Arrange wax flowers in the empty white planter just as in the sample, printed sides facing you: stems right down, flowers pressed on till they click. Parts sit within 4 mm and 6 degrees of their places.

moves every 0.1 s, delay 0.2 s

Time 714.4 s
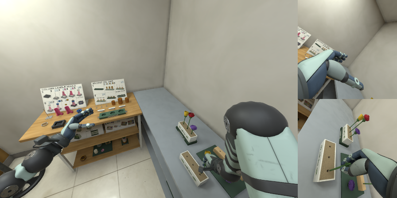C532 R578653320500600500526500596001t513532605i520546606m505545605r491534554e554539288 L433577335587490549550514414081t513510603i518411604m503411605r489410602e380608228

R501514497
R501514497e499515508
R501514498
R501514499
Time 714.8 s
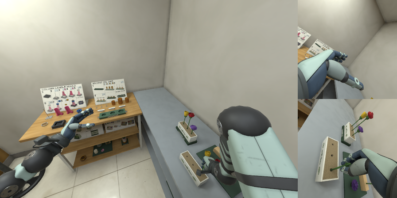C532 R578659319501600500526500596001t513532605i520546606m505545605r491534554e555544292 L434577335587490549550514414081t513510603i518411604m503411605r489410602e380608228

R501514499
R501508498
R501502499
hold
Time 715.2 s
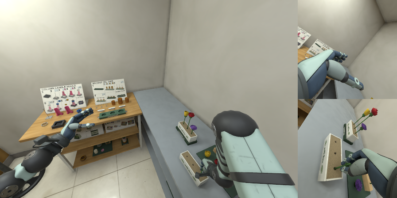C532 R577665319500600500526500597001t513531605i520546606m505545605r491534554e555550295 L433577335587490549550514414081t513510603i518411604m503411605r489410602e380608228

hold
R501499499t500501500i500499500
R501498499t500501500i500499500
R501497499t500499500i500501500m500501500
R501495499
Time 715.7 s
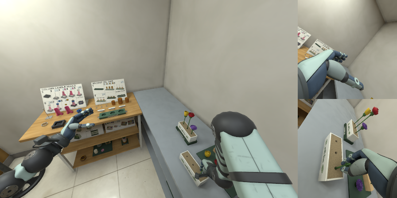C532 R577665319500600500526500597001t513531605i520546606m505545605r491534554e555551295 L433577335587490549550514414081t513510603i518411604m503411605r489410602e380608228

R500487499t500498500i500502500m500502500
R502477499501501500500t500498500i500502500m500502500
R513469503502501500500t500495500i500506500m500506500
R526466508505502499500t500492500i500508500m500509500r500500501
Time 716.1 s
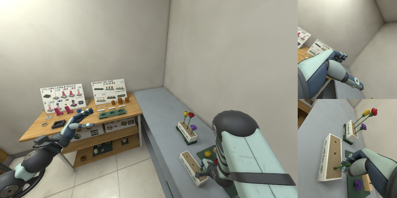C532 R577664319500600500526500596003t512531605i520547606m505545605r491534554e554548294 L433577335587490549550514414081t513510603i518411604m503411605r489410602e380608228

R542472513510505497500t500490499i500510499m500511500
R553481517514507495500t500489499i500511499m500512500
R559488519514508493500t500490500i500511500m500511500
R560491519511509494500
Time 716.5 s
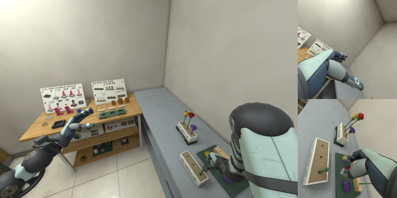C532 R588650323503600508530492595019t512523605i520555606m505554605r491534555e560539289 L434577335587490549550514414081t513510603i518411604m503411605r489410602e380608228

R560492521501510500500
R561492522491509505500
R557492521487508508500
R553492519487507508500
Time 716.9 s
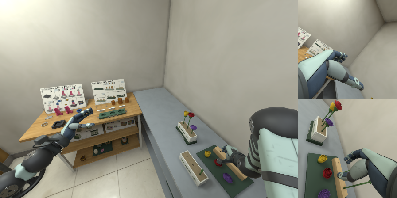C532 R612645333510598519541478588039t512513605i520565606m505565605r491534555e573542288 L433577335587490549550514414081t513510603i518411604m503411605r489410602e380608228

R542494514491504506500
R530495510496501503500t501501500
R516497504
R504498500500500500500
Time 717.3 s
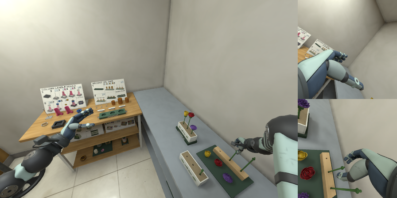C532 R632642341502600503550497586040t512513605i520565606m505565605r491534555e584547286 L433577335587490549550514414081t513510603i518411604m503411605r489410602e380608228

R499499499
hold
hold
hold
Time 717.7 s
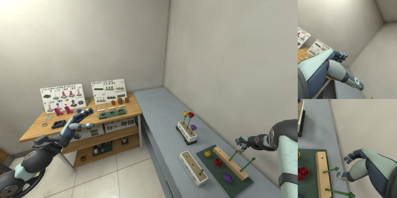C532 R637642343500600500551500586039t513514605i520565606m505565605r491534555e587549286 L433576335587490549550514414081t513510603i518411604m503411605r489410602e380608228

hold
R499500499
hold
R499499499
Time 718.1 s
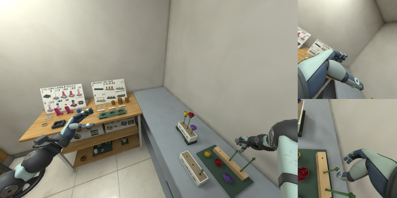C532 R637642343500600500551500586039t513514605i520565606m505565605r491534555e586549286 L433577335587490549550514414081t513510603i518411604m503411605r489410602e380608228

hold
hold
R501508498t500504500i500496500m500497500
R502517497t500505500i500494500m500495500
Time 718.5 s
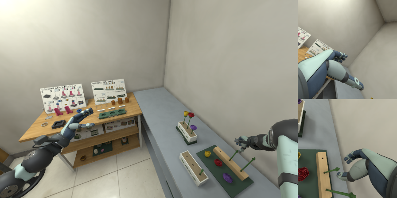C532 R637642343500600500551500586039t513514605i520565606m505565605r491534555e586549286 L433577335587490549550514414081t513510603i518411604m503411605r489410602e380608228

R502521497t500505500
R502521498t500505500i500494500m500495500e501518508
R501520499t500505500i500494500m500495500e500518508
R500518499500500499500t500505500i500494500e502515505
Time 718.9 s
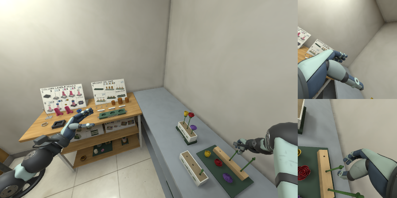C532 R637649342500600500550500586029t513518605i520560606m505561605r491534555e588553287 L433577335587490549550514414081t513510603i518411604m503411605r489410602e380608228

R500511498t500505500i500494500m500495500
Rt500505500i500494500m500495500
R500500498t500505500i500494500m500495500
Rt500505500m500495500
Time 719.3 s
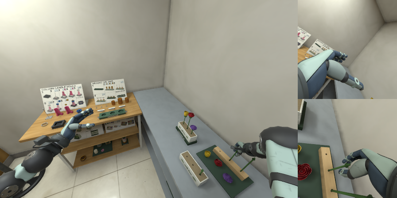C532 R638655342500600500550500586017t513524605i520553606m505555605r491534555e588559289 L433577335587490549550514414081t513510603i518411604m503411605r489410602e380608228

Rt500505499m500495500
Rt500503499i499497499m500499500
Rt500503499m500499499r500500499
Rt499500500i500499500m501500500r501500500
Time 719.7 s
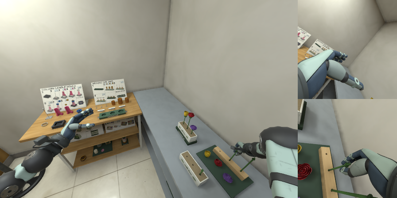C532 R638656342500600500550500586006t513530604i520548606m505549605r491534555e588559289 L433577335587490549550514414081t513510603i518411604m503411605r489410602e380608228

R500499499t500501500i500499500m500498500r500500499
Rr500500499
Rr500500498
Rt500502500
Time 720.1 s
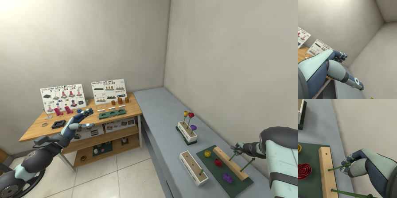C532 R638656342500600500550500586004t513531604i520546605m506548605r492534555e588559289 L433577335587490549550514414081t513510603i518411604m503411605r489410602e380608228

R500494499i500498500
R500485499m500499500
R498474499r500501499
R496465500i499498499
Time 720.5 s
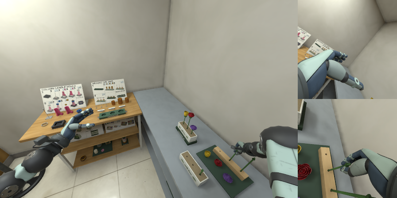C532 R638654342500600500550500586002t513532604i520546606m505547605r492534553e588558289 L433577335587490549550514414081t513510603i518411604m503411605r489410602e380608228

R490465500500500501500m500499500
R482471501r500500501
R472479501500497500500i500499500
R462485503500494500500
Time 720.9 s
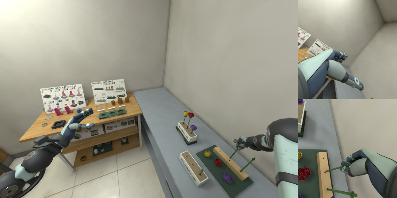C532 R635641343500600500551500586001t512532604i520545605m505546605r492535552e585549287 L433577335587490549550514414081t513510603i518411604m503411605r489410602e380608228

R452488504500491500500t501501500
R444490504500489500500r500500501
R439492503500488501500
R438494504500487501500
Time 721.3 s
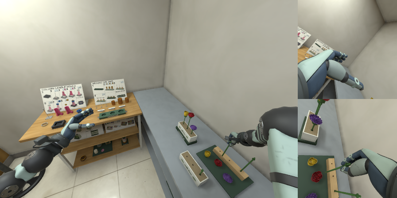C532 R617635344501600500542499591001t513532604i520545606m505546605r492534553e574540286 L433577335587490549550514414081t513510603i518411604m503411605r489410602e380608228

R439496504500487500500e462492499
R442497504500488500500e462495499
R445499503500490500500
R452499503500492501500
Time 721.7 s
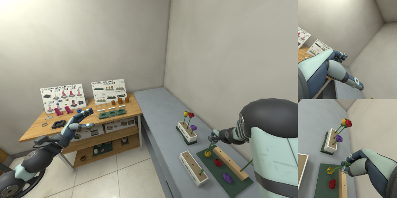C532 R591633345501600500525500597001t513532605i520545606m505546605r492534554e559534285 L433577335587490549550514414081t513510603i518411604m503411605r489410602e380608228

R462500502500494501500e486496495
R473501501e497495495
R482505500e503497498
R489510500e505502503
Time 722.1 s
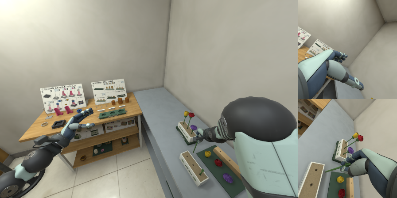C532 R572633346500600500514500599001t513532605i520545606m505546605r492534554e548532283 L434577335587490549550514414081t513510603i518411604m503411605r489410602e380608228

R495510500
hold
hold
hold
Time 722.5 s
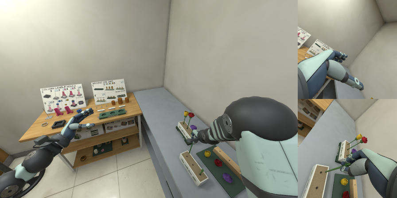C532 R567637347500600500514500599001t513532605i520545606m505546605r492534554e549533283 L434577335587490549550514414081t513510603i518411604m503411605r489410602e380608228

hold
hold
hold
R502499499
hold
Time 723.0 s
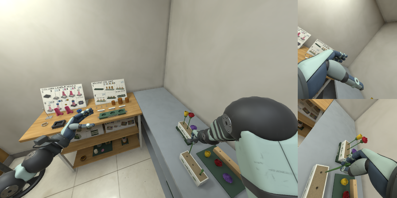C532 R568636347500600500514500599001t513532605i520545606m505546605r492534554e549533283 L434577335587490549550514414081t513510603i518411604m503411605r489410602e380608228

R502499498
hold
hold
R499506499
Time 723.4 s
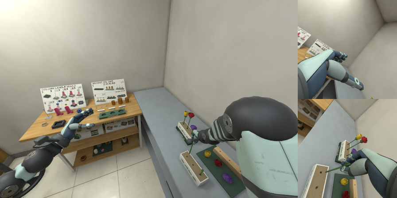C532 R568636346500600500514500599001t513532605i520545606m505546605r492534554e549533283 L434577335587490549550514414081t513510603i518411604m503411605r489410602e380608228

R497512499
R496515499
R497515499
R498515499
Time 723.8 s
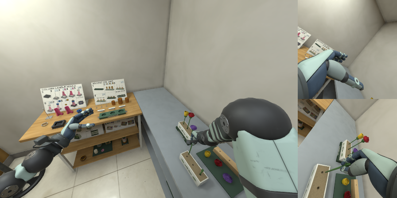C532 R567640347500600500514500599001t513532605i520545606m505546605r492534554e549534285 L434577335587490549550514414081t513510603i518411604m503411605r489410602e380608228

R499515499
R501514498
R502515497
R502515497500500499500
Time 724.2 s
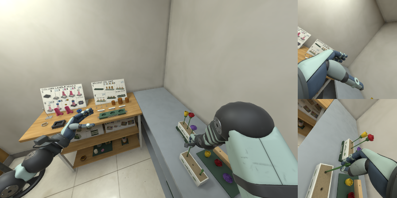C532 R566646346500600500514500599001t513532605i520545606m505546605r492534554e549538288 L434577335587490549550514414081t513510603i518411604m503411605r489410602e380608228

R501515498
R501515498
R501514498
R501509498
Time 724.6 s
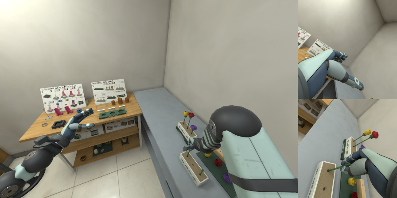C532 R566653346500600500514500599001t513532605i520545606m505546605r492534554e549543291 L434577335587490549550514414081t513510603i518411604m503411605r489410602e380608228

hold
hold
R501499499
Rt500501500
R501498499t500501500i500499500
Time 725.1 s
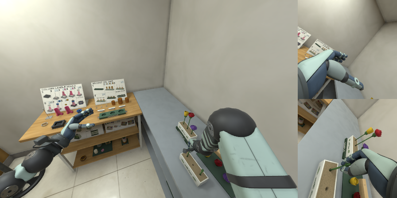C532 R566656346500600500514500599001t513532605i520545606m505546605r492534554e549546292 L434577335587490549550514414081t513510603i518411604m503411605r489410602e380608228

R501497499t500499500i500501500
R501497499m500501500
R501496499t500498500i500501500m500502500
R501487499i500502500
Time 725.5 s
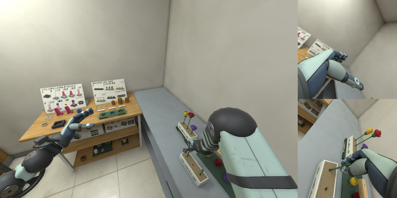C532 R566655346500600500514500599002t513531605i520546606m505546605r492534554e549546292 L434577335587490549550514414081t513510603i518411604m503411605r489410602e380608228

R503477498t500496500i500505500m500504500
R515469494503502500500t500494500i500508500m500507500r500500501
R530466489506504500500t500491500i500510500m500510501
R546473485512507498500t500489500i500511500m500511501
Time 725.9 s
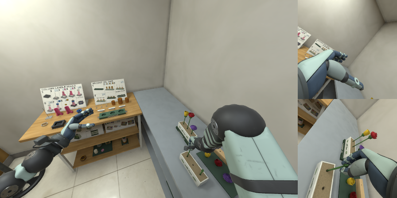C532 R567649345501600501514499599008t512528605i520549606m505549605r492534554e549542290 L434577335587490549550514414081t513510603i518411604m503411605r489410602e380608227

R557482482516510496500t500488499i500511499m500512500r500499501
R561489481517513495500t500492500i500508500
R563491481516515494500e529504499
R563493481508515496500i500502500e527504498
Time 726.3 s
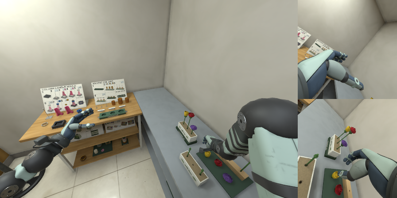C532 R588638341506598519525480595034t512516604i520562605m505562605r492534555e558534285 L434577335587490549550514414081t513510603i518411604m503411605r489410602e380608228

R563494482499515500500e526501494
R563493484491515505500
R563493484487514509500
R562492485485512511500
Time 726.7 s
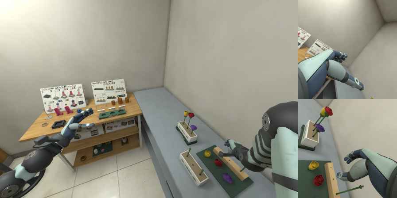C532 R614635334514596524545473585040t512513605i520565605m505565605r492533556e571535283 L433577335587490549550514414081t513510603i518411604m503411605r489410602e380608228

R557494486486510510500
R545495488491506507500
R531497491495503504500
R516497494
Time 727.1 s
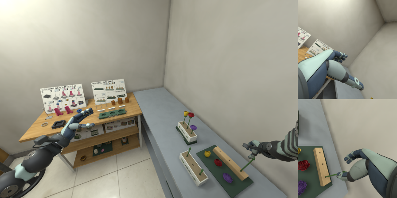C532 R639632328502600503560497580040t512513605i520565605m505565605r492533556e583535278 L433577335587490549550514414081t513510603i518411604m503411605r489410602e380608228

R505498497
hold
hold
hold
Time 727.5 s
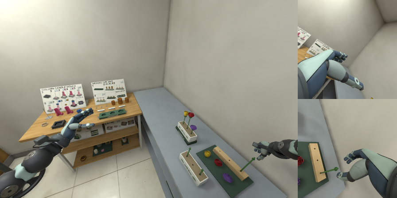C532 R645631327500600500562500579040t512513605i520565605m505565605r492533556e588537276 L433577335587490549550514414081t513510603i518411604m503411605r489410602e380608228

hold
R499500499
hold
R499499500
hold
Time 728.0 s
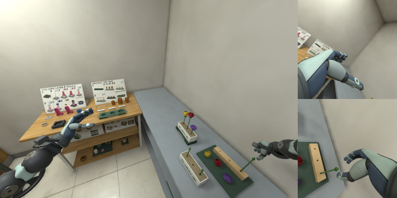C532 R645631327500600500562500579040t512513605i520565605m505565605r492533556e588537277 L433577335587490549550514414081t513510603i518411604m503411605r489410602e380608228

hold
hold
R500509497t500505500i500497500m500497500
R501518496t500506500i500495500m500495500
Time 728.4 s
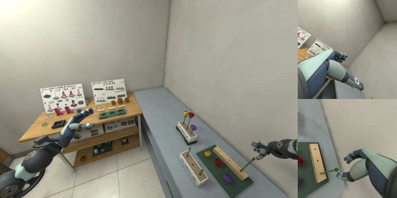C532 R645631327500600500562500579040t512513605i520565605m505565605r492533556e588537277 L433577335587490549550514414081t513510603i518411604m503411605r489410602e380608228

R501522496t500506500i500495500
R501522497t500506500i500495500m500495500
R500522498t500505500i500495500m500495500
R500519498t500505500i500495500m500495500
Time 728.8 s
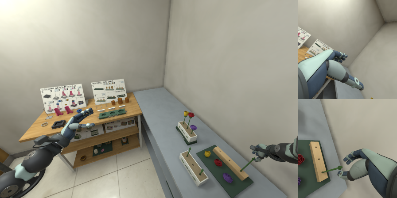C532 R645637326500600500562500579030t512518605i520561605m505561605r492533556e590541278 L433577335587490549550514414081t513510603i518411604m503411605r489410602e380608228

R500511499t500505500i500495500m500495500
Rt500505500i500495500m500495500
R500499499t500506500i500495500m500495500
Rt500506500i500495500m500495500
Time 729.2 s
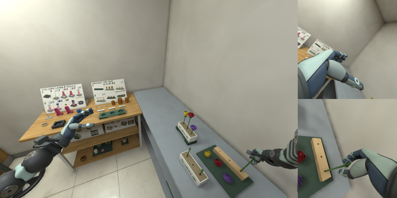C532 R645645326500600500562500579019t513524605i520555605m505556605r492533556e592546280 L433577335587490549550514414081t513510603i518411604m503411605r489410602e380608228

Ri500495500m500495500
Rt500504499i500498500m500498500r500500499
Rt500504498i499498499m500498499r500500498
Rt500500499i500499500m500499500r500501500
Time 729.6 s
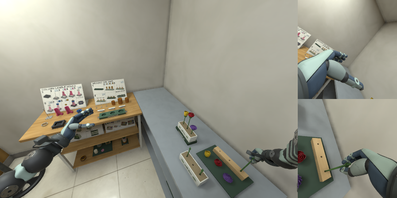C532 R645645326500600500562500579006t513530605i520549605m505550605r492533556e592546280 L433577335587490549550514414081t513510603i518411604m503411605r489410602e380608228

Rt500499500r500500501
Rt500501500i500499500r500500501
R500498499r500500499
R500490499r500500498
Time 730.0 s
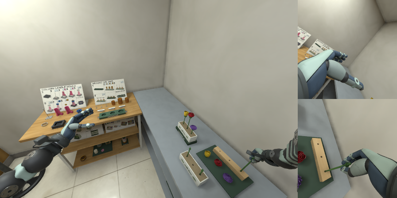C532 R645645326500600500562500579003t513532604i520548605m505548605r492534555e592546280 L433577335587490549550514414081t513510603i518411604m503411605r489410602e380608228

R499479499t500502500r500500498
R496468500r500500498
R492464500i500499500
R484468501500499500500i500498500m500499500
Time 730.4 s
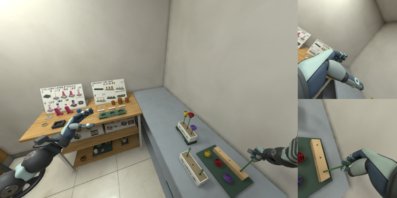C532 R645641326500600500562500579002t513533604i520548605m505548605r492534554e591543279 L433577335587490549550514414081t513510603i518411604m503411605r489410602e379608228

R476476502500498500500
R467483503500496500500
R458487505500493500500r500500501
R448490506500490500500e467485501
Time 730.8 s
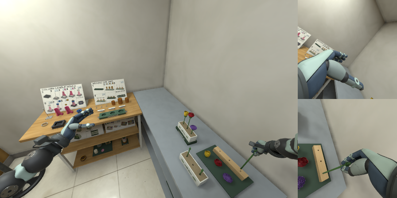C532 R639628327500600500561500580001t512534604i520547606m505547605r492534553e584533276 L433577335587490549550514414081t513510603i518411604m503411605r489410602e380608228

R441492506500488500500e463487500
R437494506500488501500e462488499
R438495506500488501500t501500500
R439496507500488500500r500500501
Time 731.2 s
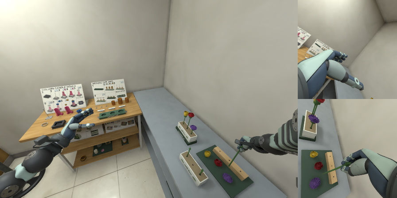C532 R617624329501600500549500587001t512534604i520547606m505547605r492534553e570526275 L433577335587490549550514414081t513510603i518411604m503411605r489410602e380608228

R443498506500488500500
R450499505500490501500
R457500504500493501500
R466501504500496500500e482499497
